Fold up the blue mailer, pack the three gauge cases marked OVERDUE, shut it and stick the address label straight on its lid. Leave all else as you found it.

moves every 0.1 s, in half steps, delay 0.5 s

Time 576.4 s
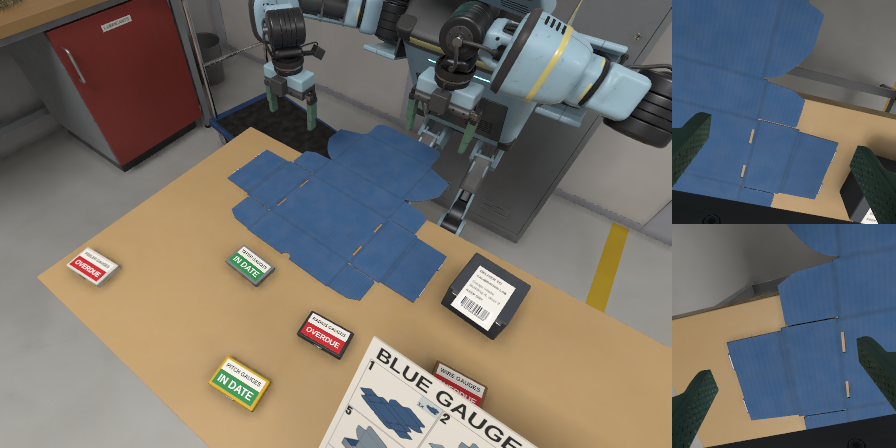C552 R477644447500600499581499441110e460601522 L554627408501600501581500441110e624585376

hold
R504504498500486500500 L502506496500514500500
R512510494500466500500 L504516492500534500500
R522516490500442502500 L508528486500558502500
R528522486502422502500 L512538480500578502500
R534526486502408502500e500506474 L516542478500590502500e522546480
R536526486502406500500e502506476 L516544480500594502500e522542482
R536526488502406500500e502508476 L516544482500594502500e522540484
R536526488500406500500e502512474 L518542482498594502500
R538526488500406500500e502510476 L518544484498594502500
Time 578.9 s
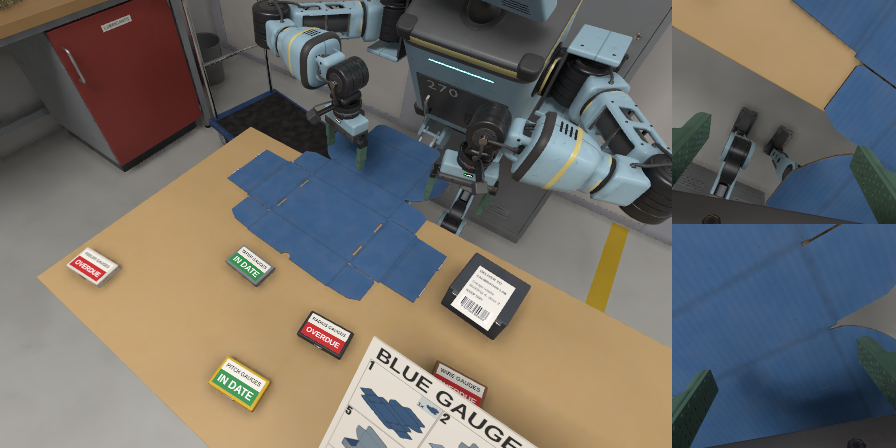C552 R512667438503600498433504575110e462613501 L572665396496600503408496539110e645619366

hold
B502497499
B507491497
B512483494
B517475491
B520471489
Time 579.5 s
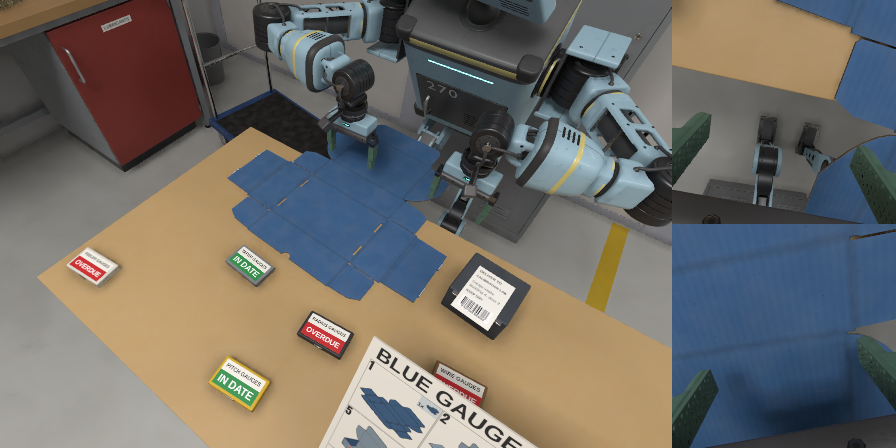C552 R514668438504600497419504558110e463614499 L574668396496600503419495558110e648620366

B521471490
B519475491
B514481493
B507490496
hold
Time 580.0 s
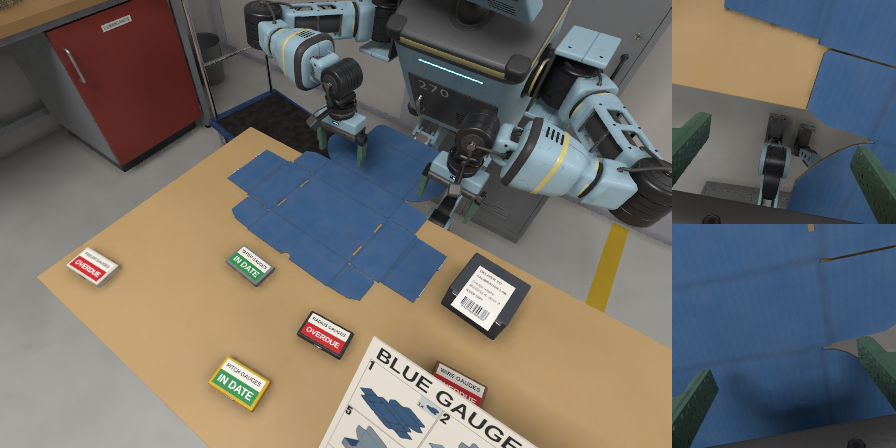C552 R506668440503600497420504560110e455614501 L564668397496600503420495560110e638620366

L504500500
hold
hold
hold
hold
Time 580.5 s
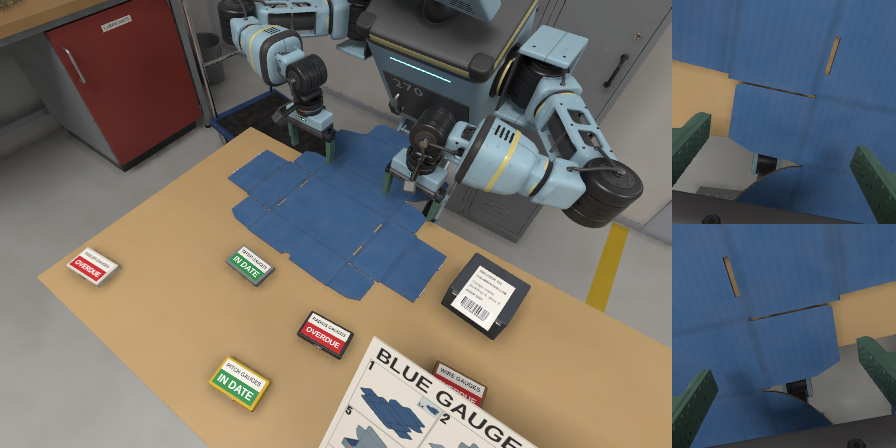C552 R488668443504600497422505562110e440614506 L545668398496600503422495562110e619620365

hold
R500520500 L500520500
R500540500 L498540502
R500550500 L498550502
R500546500 L498546502
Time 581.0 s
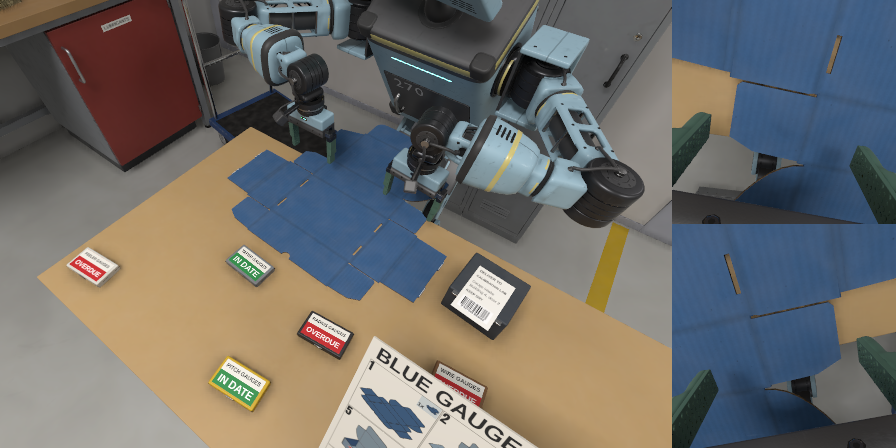C552 R489668443504600497422505562110e440614506 L546668398496600503422495562110e619620365

R500534500 L500534502
R500516498 L498518502
R504512496 L494508502
R508512492 L492506506
R512510490 L486504510
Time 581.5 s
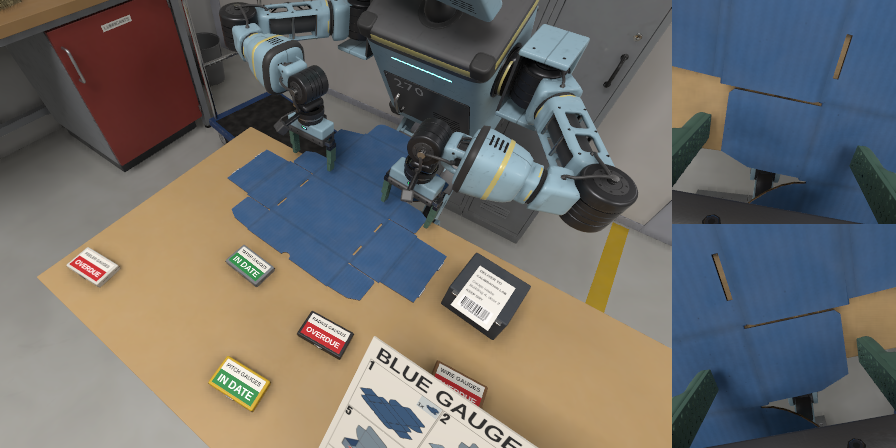C552 R489676443504600497422504562110e440617505 L546676398496600503422495562110e619624365

R516510488 L486504510
R512510490
L490502506
hold
hold
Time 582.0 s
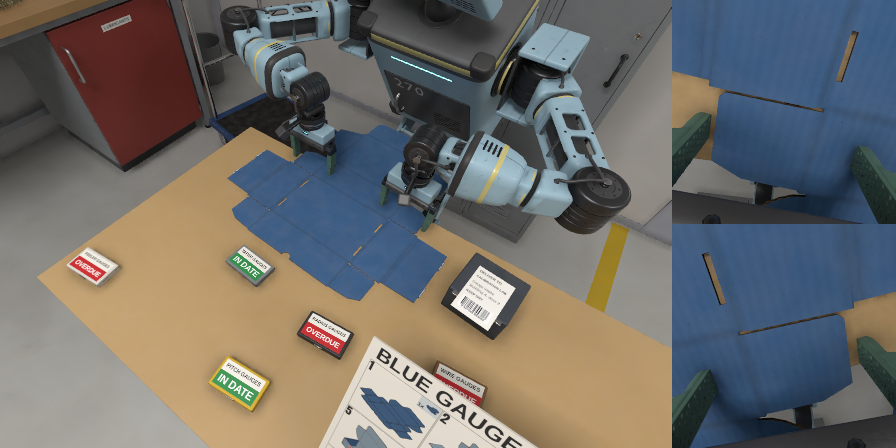C552 R490678442502600498422503562110e441619504 L545679399497600502422496562110e618626365

R508506494
R508500494 L492500506
R508498494500500500500 L492498506502502502500
R508494494502500502500 L490494506498502498500
R508492492506500508500 L490492506494500492500
R510488492508500512500e516478458 L490486508492500490500
R514476488506500508500 L486476512494500494500
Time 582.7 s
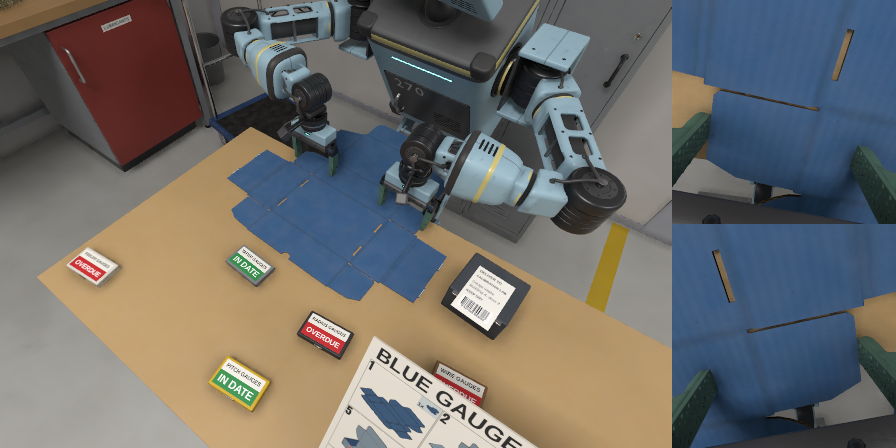C552 R491678442502600498422503562110e441619503 L545679400498600502421497562110e616626365

R520462486500498500500 L482464516500500502500e476476502
R528450480490498488500 L472450522510502514500e496478500
R534448474482500478478 L468448526518502522478e512486498
R534454472476500470500 L466452526524502530500
R534464474474500466460 L466464528528502534460
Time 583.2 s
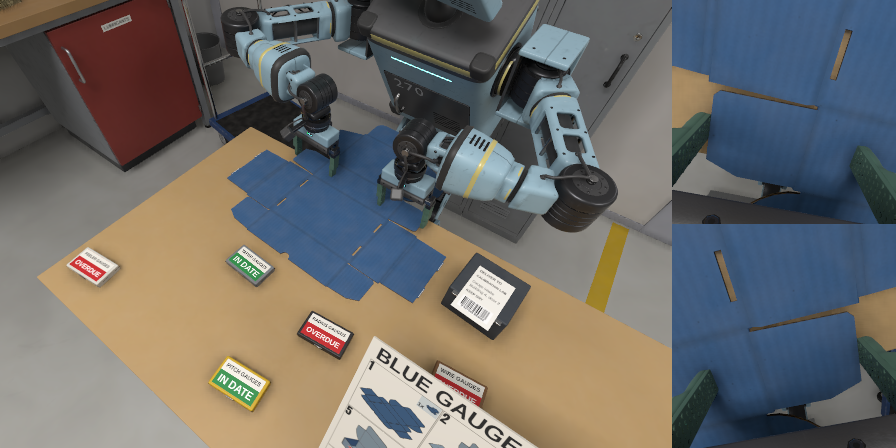C552 R491676442495600504422493562110e443617497 L545678400505600496421507562110e610625366

R536486472472498462467 L462490530530502536473
R536512472472498462460 L464514528530500536466
R532534474474498464500 L468534524528500534500
R526550480478500466476 L474550520526500530478
R518564486482500472500 L482564514522500524500
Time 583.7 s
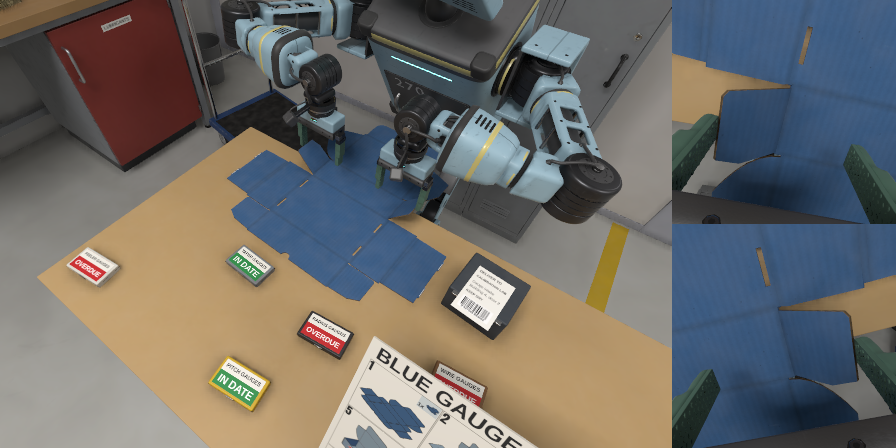C552 R495663438502600498422503563099e443611497 L540664403497600502421496562093e610619365

R522548484480500478500 L478546514516500524500
R526538484488500488500e502528502 L478536520508500514500
R526532480 L474532520e482516502
R516518484 L480520512
R506502494 L492502504
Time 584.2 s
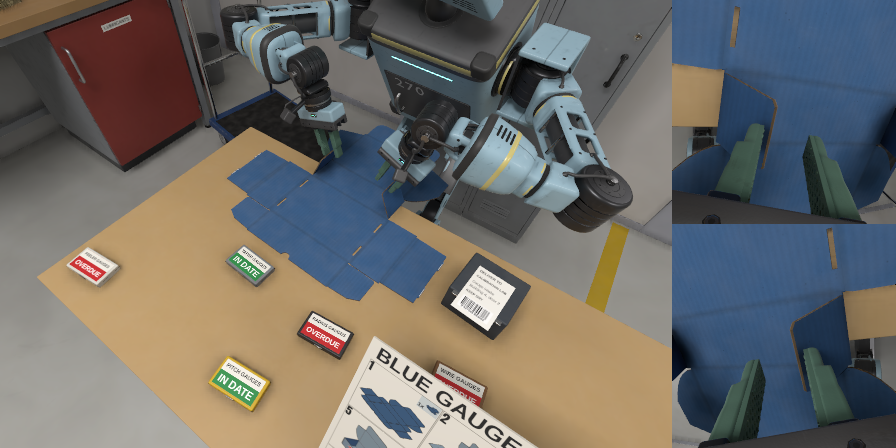C552 R503663432530593477428538558028e440620506 L533664409470592524427462557029e619627365

R502472500 L500472502
R496444496 L500444496
R470428484502500504500 L494428468498500496500
R438428471506500508540 L485428434494500492540
R410452459514500516540 L479450402488500484540
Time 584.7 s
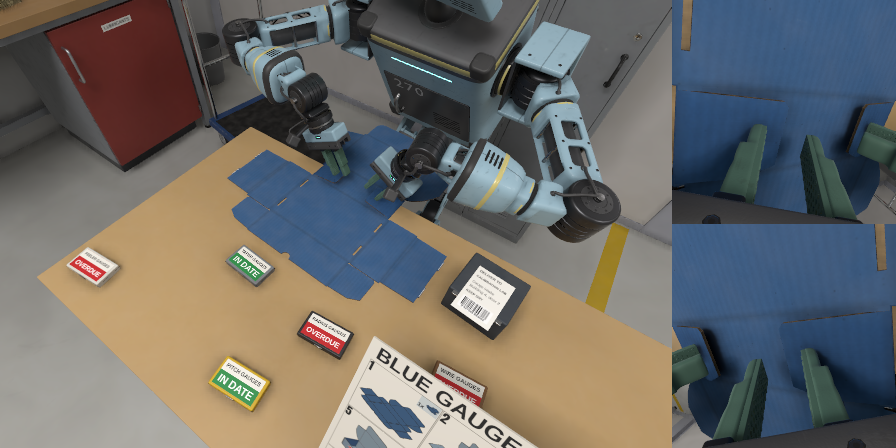C552 R508673427539587469432550554028e441628506 L527674414461587531432450554029e619635367

R392478451520500524540e514462456 L477476382482500476540
R384496445522500528540e520462446 L477496374478500472540e446458502
R382504445522500530540e524468442 L477504374478500472540e442462506
R386520445522500530534e529478436 L475518376476500472536e434472511
R390536445520500528500e537492428 L471536380478498472500e426484515
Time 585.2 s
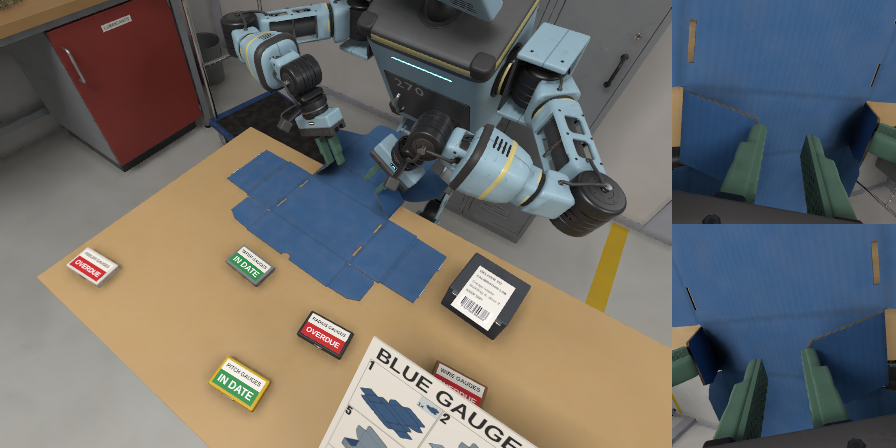C552 R502659424536588471431547555033e440621505 L525660407463588529431453555031e617628365

R404558447514500522500e533512438 L469558392484498480500e432502517
R420574451508500514500e532526446 L469574410488500488500
R450576466504500508500e522532466 L480574444
R478560482e512528482 L488560474
R494538494e504518496 L496538492
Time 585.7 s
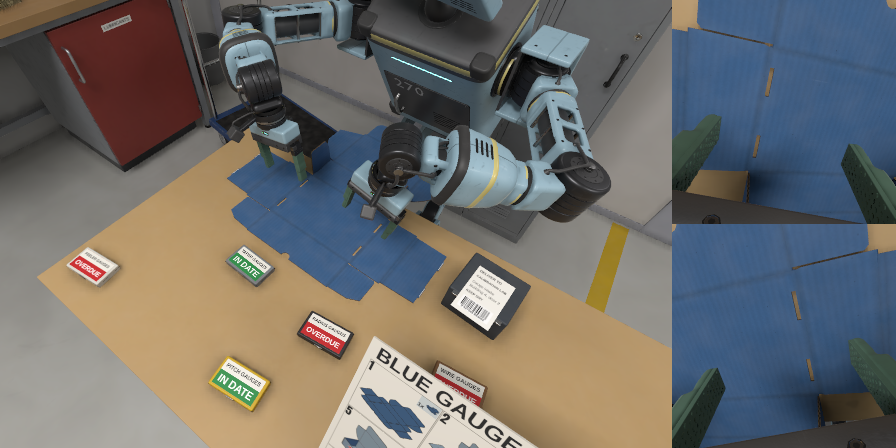C552 R472657410514598489423518561105e446612491 L519658375486598512423482561103e603618367

hold
hold
hold
hold
R500510494 L498510498
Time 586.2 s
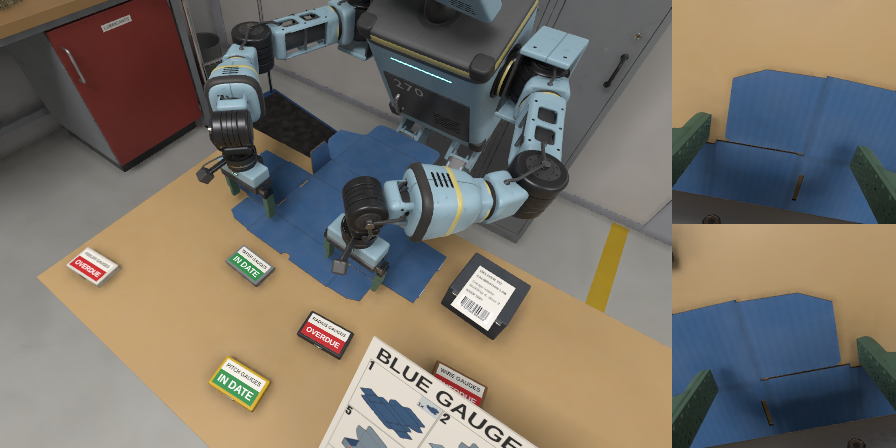C552 R455673400504600498422505562110e453618479 L512675356496600504422495562110e590622370

R498516490 L494518496
R500518492 L496518498
R500514496 L498512500
R504506496 L496506502
R508506494 L492502504
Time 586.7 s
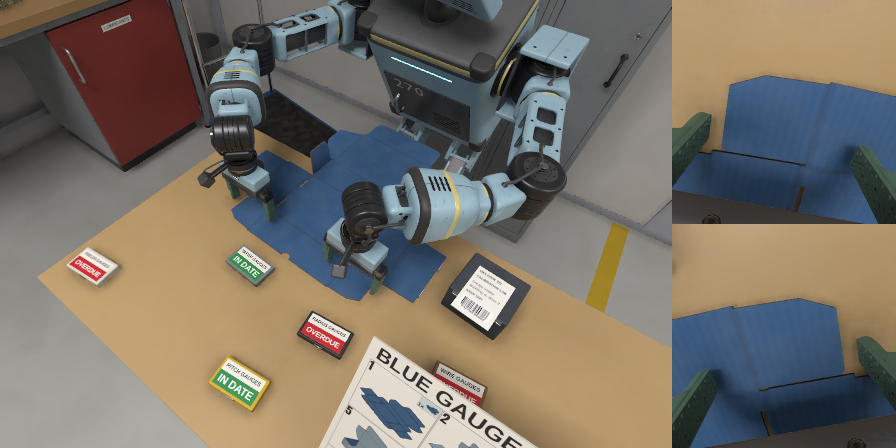C552 R455675399504600497422505562110e453619478 L512676355496600503422495562110e590623370

R512504490 L488502508
R516504488 L486502510
hold
hold
R508502494 L492500506
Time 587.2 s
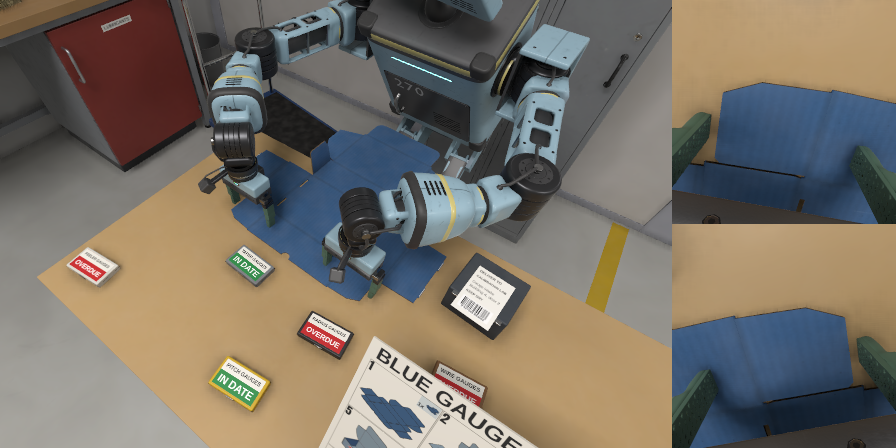C552 R455678398503600498422504562110e454620477 L511679355496600503422495562110e589624371

R508498494 L492498506
R510496494500500500500 L492496506500500500500
R510494494502500504500 L492494506498500496500
R510490494506500510500 L492490508494502492500
R510486492510500512500 L490486510490502488500
R514474488506500508500 L486476512494500492500
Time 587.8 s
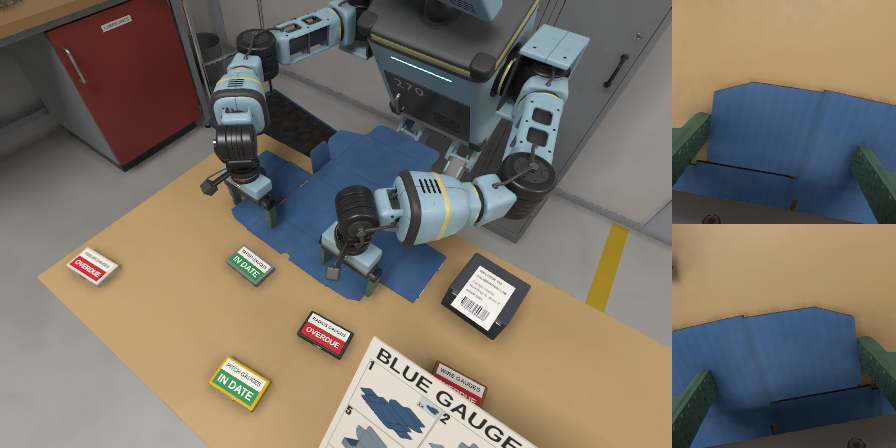C552 R456678397503600498422503562110e455620475 L510680356497600502421497562110e587624372

R520464486500498500500 L482464516500500500500
R528452480490498488500 L474452522510502512500
R534448476484498478478 L468448526516502522478
R536452474478498472500e486488516 L466452528522502530500
R538464472474498468461 L468464526526502532460
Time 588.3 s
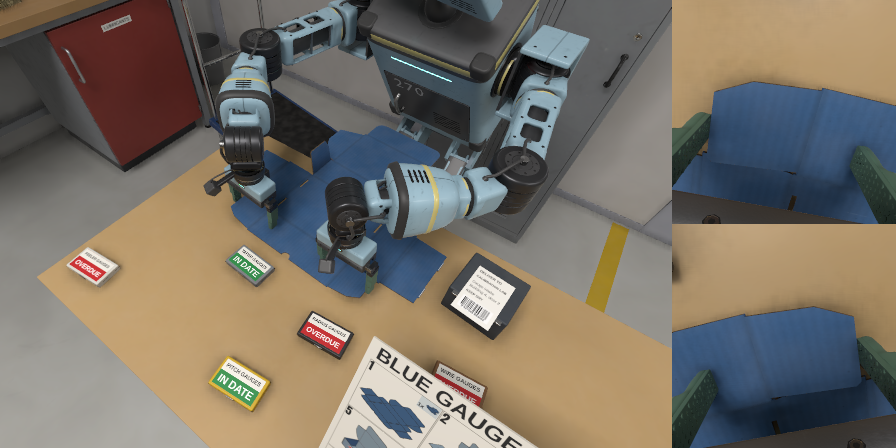C552 R456676397494600505422492563110e458618472 L510677356506600495422508562110e583622373

R540490470474500464500 L466488528528502534468
R536514472476500464467 L464512528528500534461e528530488
R530536476478500466500 L468534524528500530500
R526550480478500468477 L474550520526500528475
R518564486482500474500 L482564514522500524500
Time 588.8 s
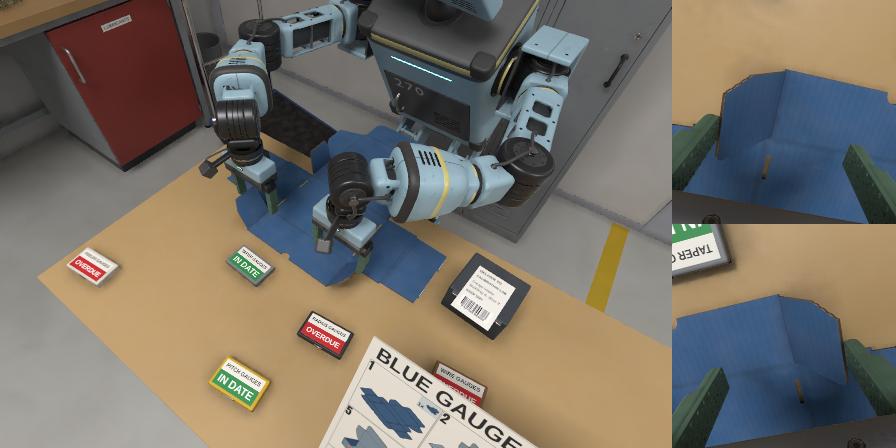C552 R461661393505600494422508562085e458613472 L505663360493600504422491562091e583618373

R520546484482500478500 L478546514516500522500
R526538484 L478538518508500512500
R526532482496500496500 L474532520
R518520484 L482520514
R506502494 L494504506
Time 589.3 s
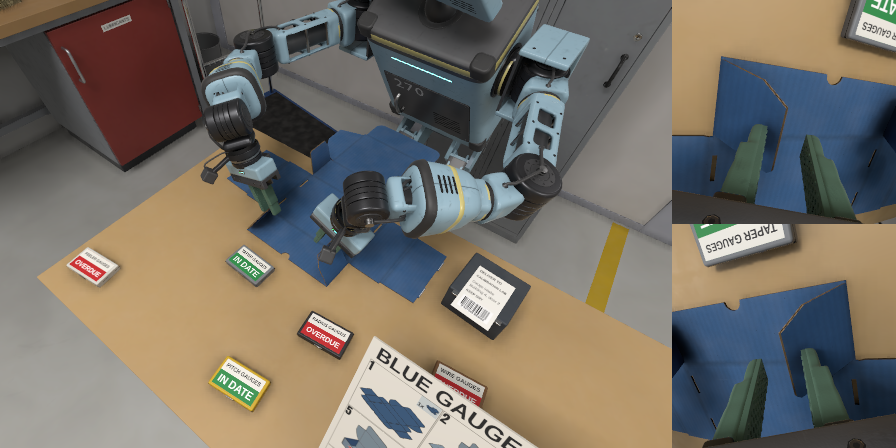C552 R469664387532591475429541557028e454621477 L497666366468591526429459557028e589624371

R502468498e498476500 L500468500
R500438506 L506438502
R492422540506500506500 L540422506496500494500
R487428582514500514540 L584428507488500484540e560452474
R475452616520500524540 L618454503480500476540e582452471
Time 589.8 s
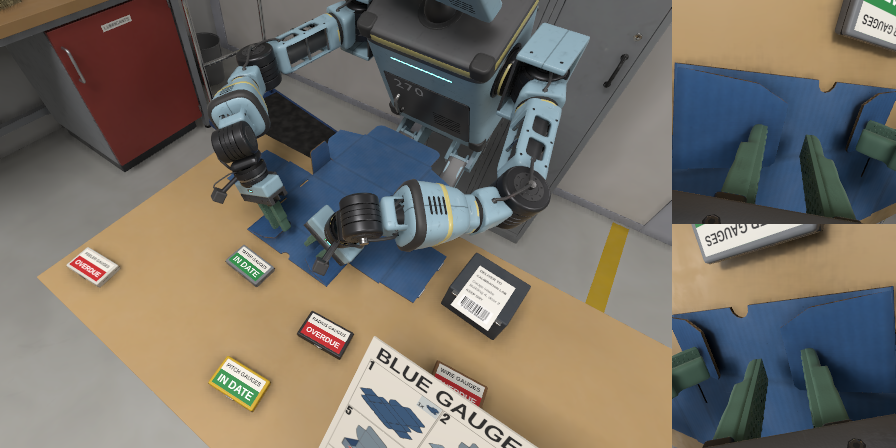C552 R474672383539587469432550554028e455629477 L492674370461587531432450554028e588633372

R463488634524500530540 L638488497478500468540
R447516638526500534540e461472586 L646516483476498466540
R439532631526500532540e469482582 L642534471476500466540
R439554619524500526531e475502578 L630556467480500472531
R443570600518500518500e481518570 L610572469486500480500
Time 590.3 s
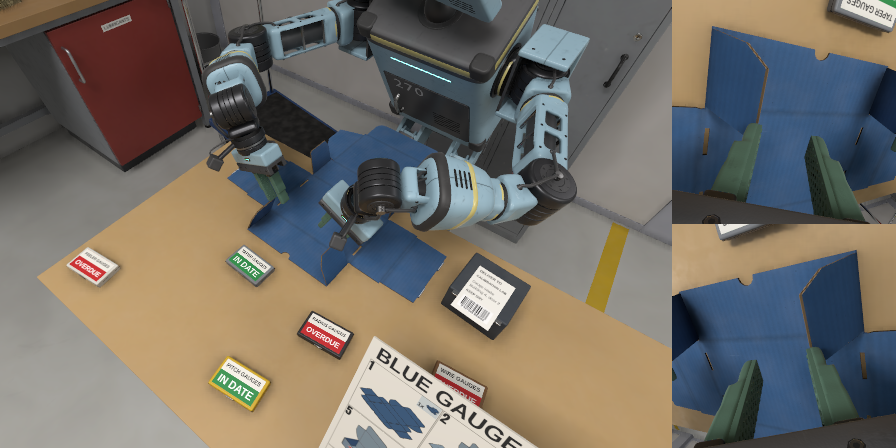C552 R472656394532591474429541556043e450620483 L504658371467591525429459557043e595625369

R463574562510500510500e488526546 L570576479494500488500
R480562526e494524526 L530562488
R494540508 L508538494
hold
hold
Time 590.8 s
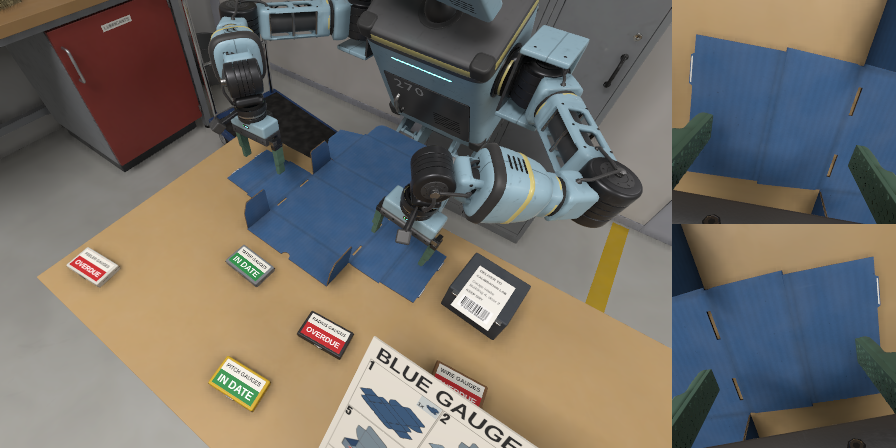C552 R458664428506600494422509562110e440615505 L539666365492600505422491562110e618620365

hold
R498508500 L500508500
R496516500 L500516500
R498518502 L500518502
R500514500 L500514502
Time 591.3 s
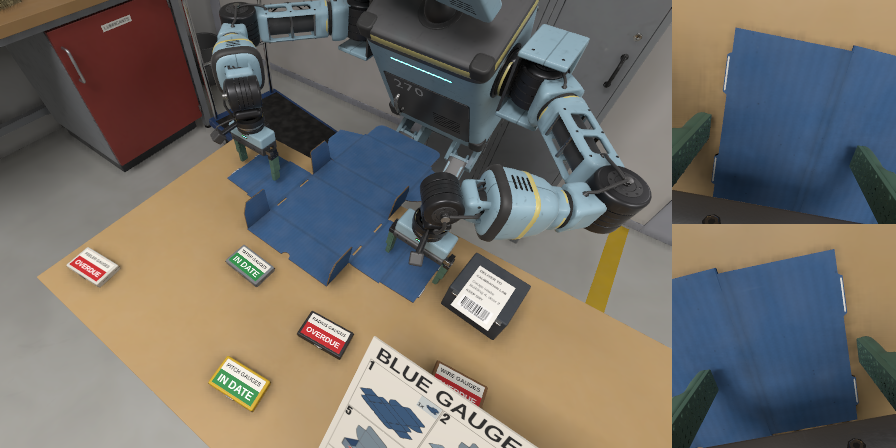C552 R454675434503600497422505562110e439619511 L546677362496600503422495562110e626625365

R504508498 L496508504
R508504494 L492506506
R512504490 L488506510
R512502488 L486504512
R510502492 L488504510
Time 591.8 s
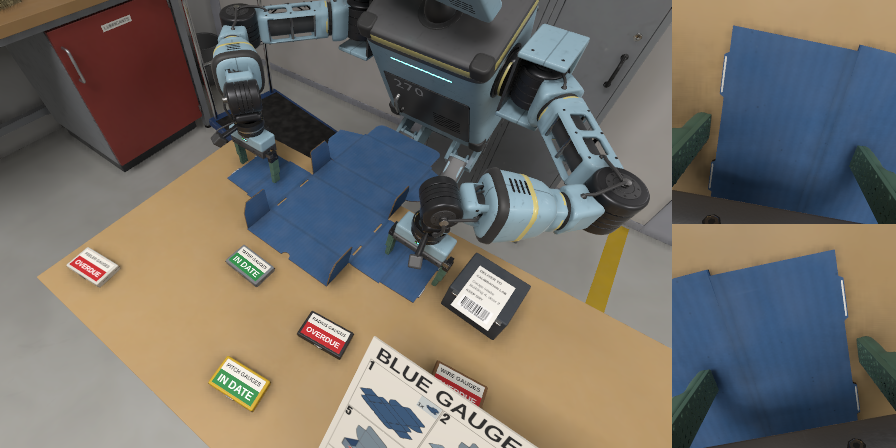C552 R454677434504600497422505562110e439621512 L546679363496600503422495562110e626626365

hold
hold
L492502506
R508498494 L492498508
R508494494 L490496508
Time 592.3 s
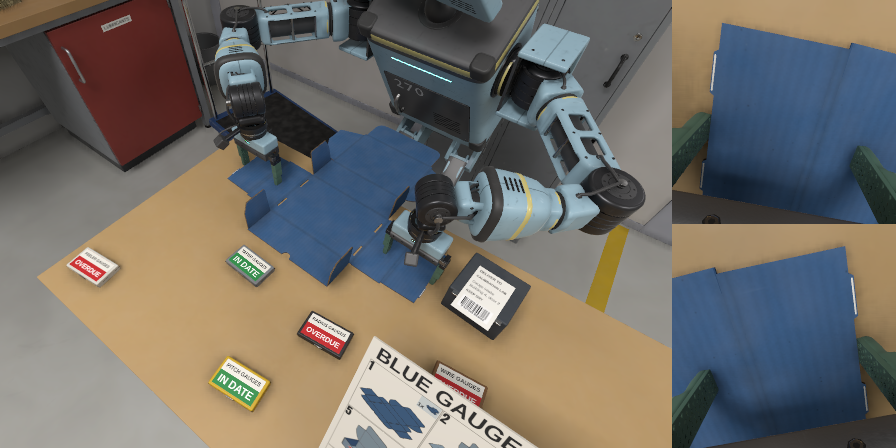C552 R455678433502600498422503563110e439621510 L545679364497600502421497562110e624626365

R510490492 L490490508
R512484492 L488482510
R516476490 L486476512
R520464486496498494500 L482466516504502506500
R524456482492498490500 L478456518506502508500
R530450476486498484500e500484500 L472450524512502516500
R532450474482498478482e498488510 L468450526518502524482
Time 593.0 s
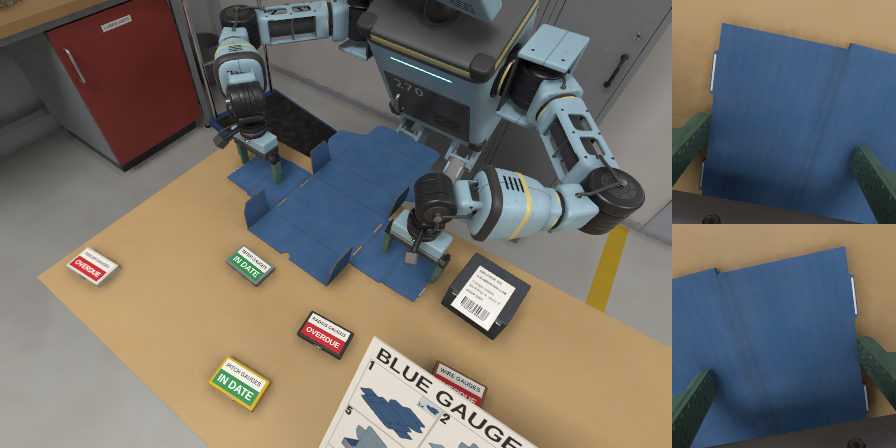C552 R455677433502600498422503563110e439621510 L545678364497600502421497562110e624626365

R536458472482498476500 L466460528520502526500
R534476474484500480460 L464478528516502520465
R530508476492498490500 L468508524508502508500
R522536482504498502465 L476536518500500496467
R512560490510498508500 L490562508494500488500
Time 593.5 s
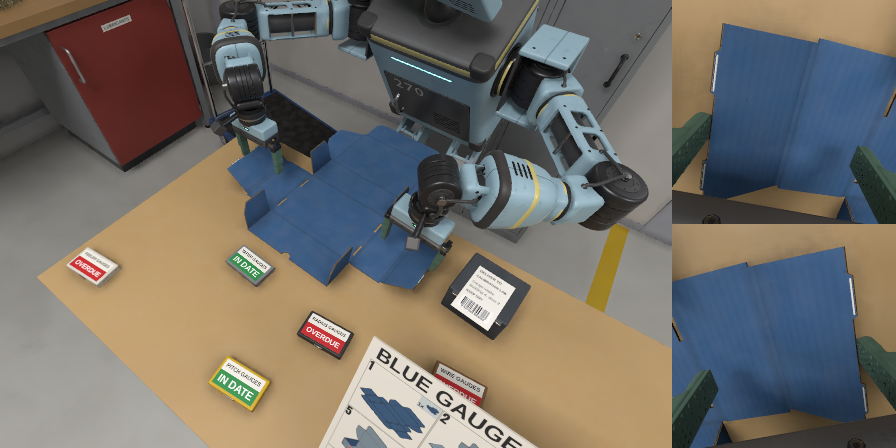C552 R458665431507600494422509562110e439617509 L542667366492600506422491561110e623623365

R502580498512500510469 L500580500494500484469e486516500
R488586504514500512500 L508588492494500484500
R486538508510500514465 L512540488488500488466
R488520514 L518520492492500492500
R490510510500500502500 L512508492
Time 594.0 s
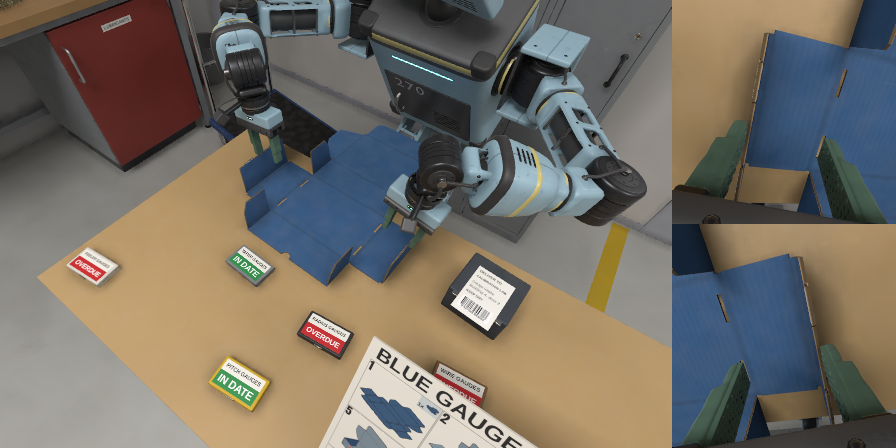C552 R463658427510599490422514561050e440614507 L537660370488599507422486562049e620621365

R502504502e498494508 L500502502
R506496498 L496496504
R508480496 L494478506
R512460492 L490458508
R520444484 L482444516
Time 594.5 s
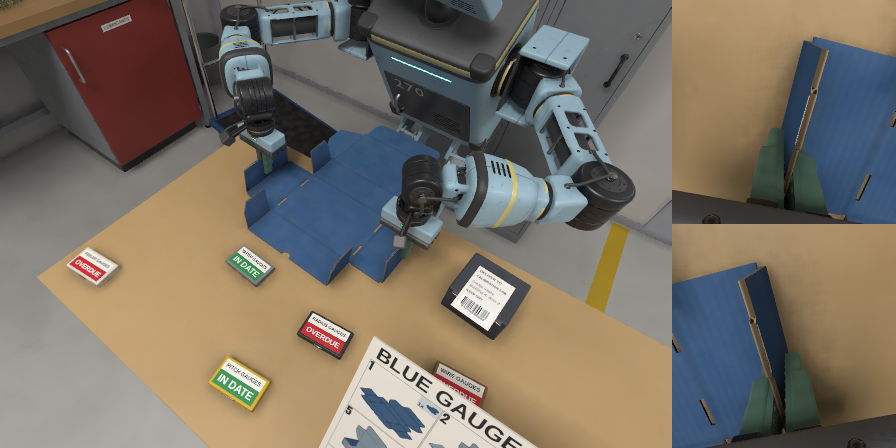C552 R459671429499600501422499563003e441618503 L540673367501600499421501562003e617623365

R528438476 L472440522
R540442468 L460442530
R548450462 L452450536
R552464458e520478456 L448464540
R550478460e518482458 L450476538e454482508
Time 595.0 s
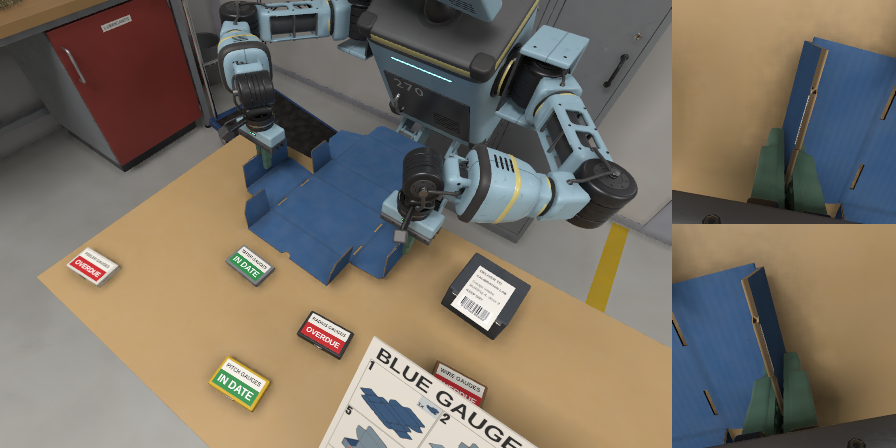C552 R460666429498600501422498562003e441615503 L540668367501600499421502562003e617621365

R532494472 L466492526
R514504486
R504508494
hold
hold
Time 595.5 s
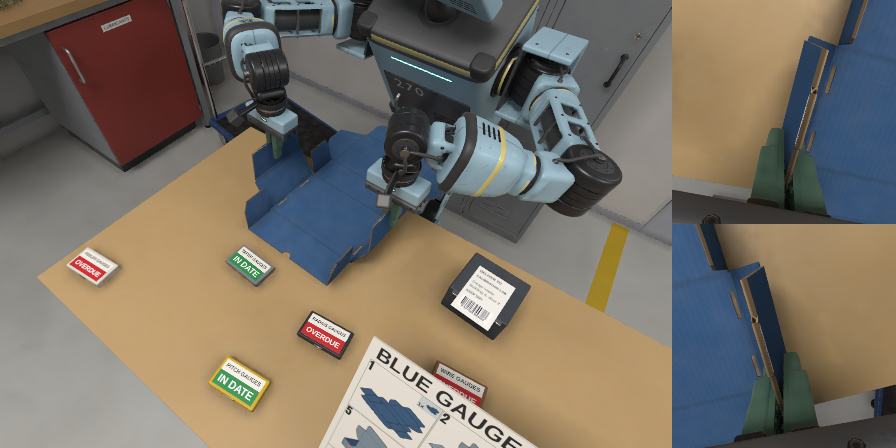C552 R470652422498600501422498562003e445608494 L531654375501600499421502562003e607615366

R480520512 L518518484
R460532528498500498524 L540532468502500502523
R454546532 L544544464
R462544528500500498540 L538542470502500500540
R472518524500500500535 L530518478500500500534
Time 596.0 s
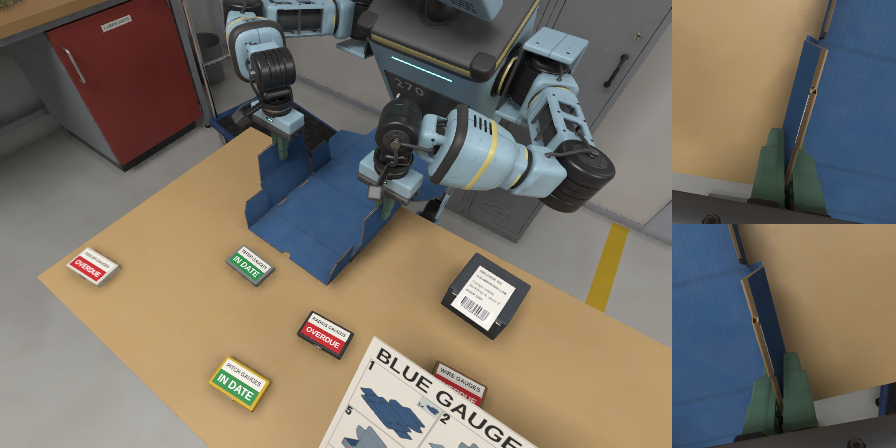C552 R472651420499600501422499562003e446607491 L528653377500600499421501562003e603613367

R482490516 L520494486
R492442506e502468506 L510464494e506496500
R504404494e512448490 L504442496e496468502
R536408470502500498500 L498432498
R566440445506500496540 L494432496500496500540e486452502
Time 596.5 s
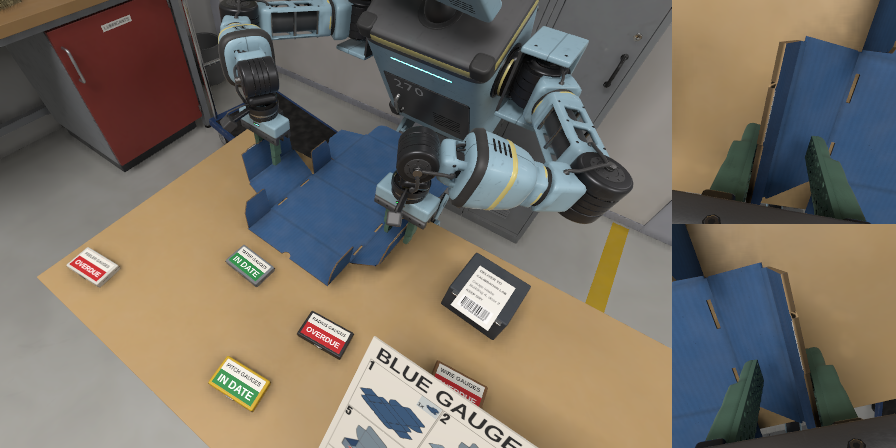C552 R463659426500600500422500562042e442612499 L537661370500600500421500562044e613617365

R585470429508500496540e551478404 L476446492502474498540e472446504
R591488423508500496535e559478404 L458454488502450498540e456446512
R587510423506500496500e563492407 L444464488500434498500e440456514
R577548429508500496500e561520413 L438484489500424496500e432478517
R555576438508502496500e551538430 L434496485500420496500e430490519
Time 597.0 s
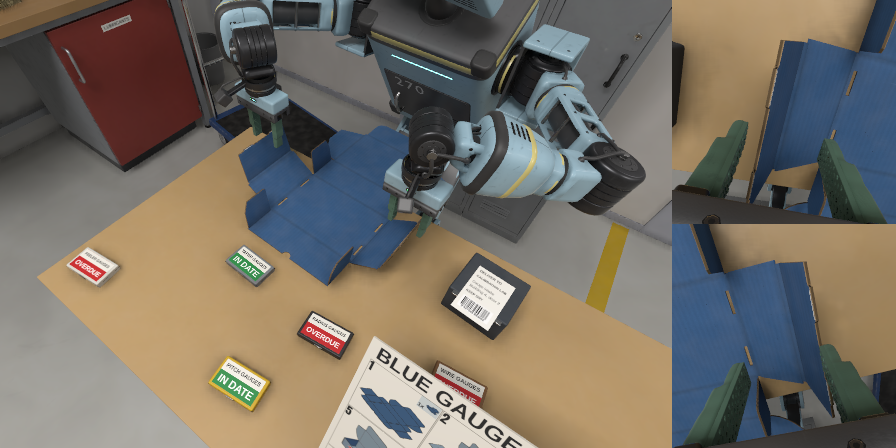C552 R467642424501600501422500562062e444604498 L538648368500600500421500562063e614612365

R536600452508502496500e540550450 L438512483500420496500e434494521
R524616464504500496500e528560462 L444528482500418498500
R518612472e520562474 L452540482500420498500
R512592484e512548484 L458550484500420498500
R506566492500500500500 L460552486500422498500
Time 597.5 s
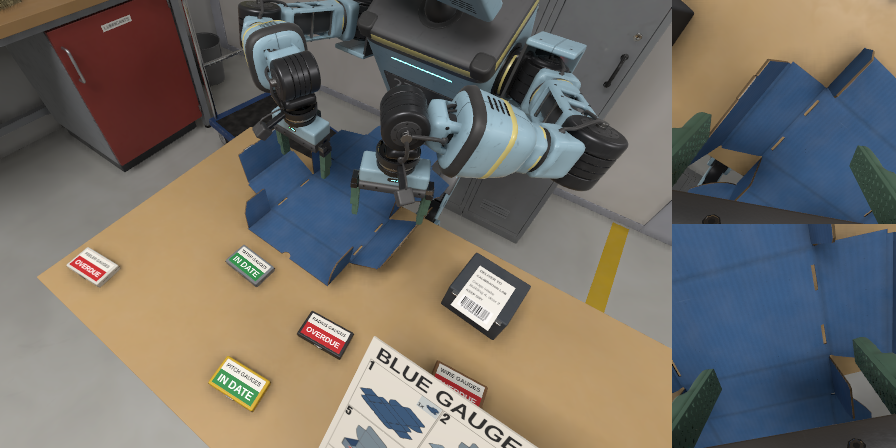C552 R489645404504600509421498562104e459602473 L525639365502600501401502513110e602601369

R502542498 L470540488500438498500
R502532502 L480528492500458498500
R500522502 L490514494500478500500
R500520500
hold
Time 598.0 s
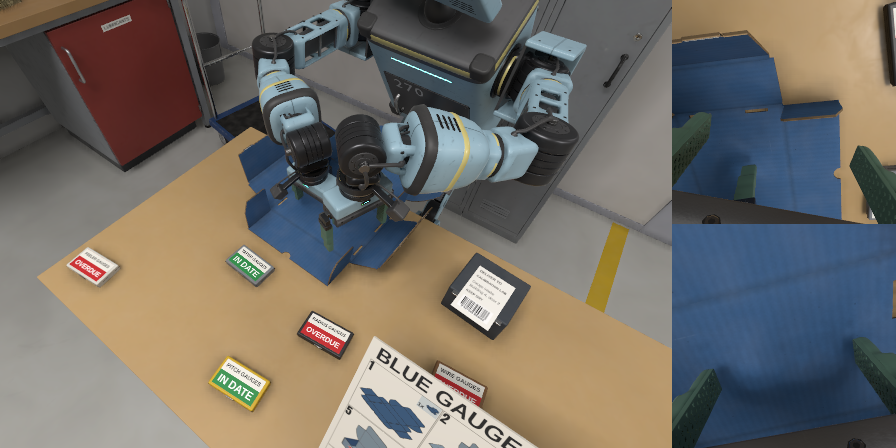C552 R494672396507599512422498562104e467616463 L512649361504600504419506441110e586603373

R498518502
R498518502
hold
hold
hold
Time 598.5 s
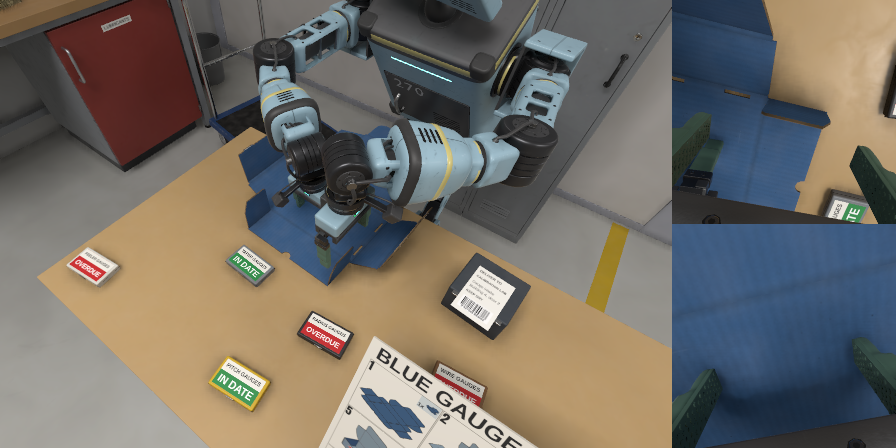C552 R495677396508599511422500562103e467620463 L508654360504600505438507422110e581607375

hold
L498502496
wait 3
R498526498504502504500 L500532498
R496534496504504504500 L502562498
R496536496 L504576498
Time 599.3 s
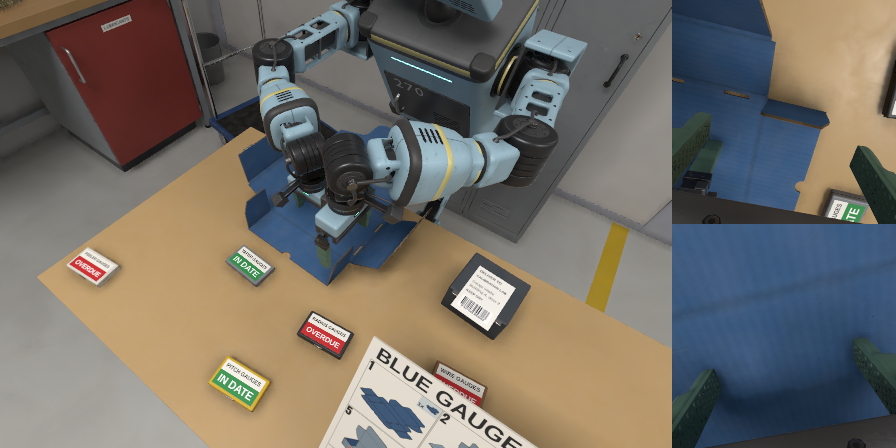C552 R495677396508599510422500562104e466620464 L508654359504600505438506422110e581607375

L502570498e510524494
L504550504e512512494
L510522510e516508490
L512498512502502498500e512502492
L510486512504502496500e510490498
L512478518506500496500e512484498
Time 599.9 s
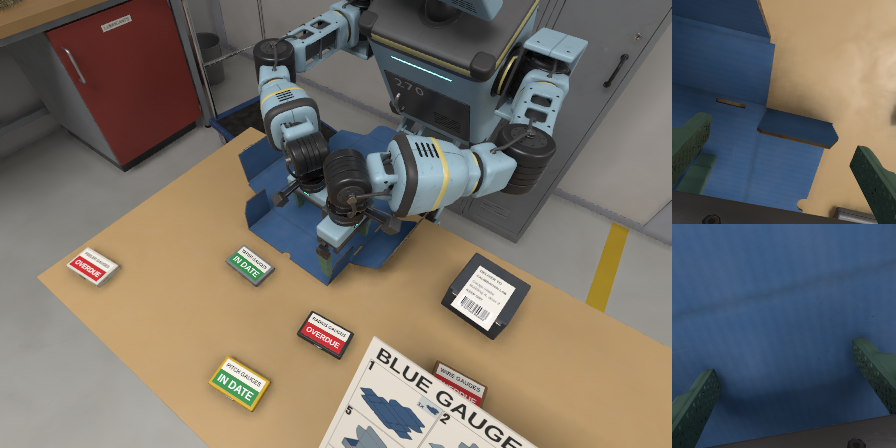C552 R495677396508599510422501562104e467621464 L509663360504600505438506422110e582612374

L518476524508500494500e512488496
L524476528510500492500
L526476532512500492500
L530476536512502490500
L534480542512502488500
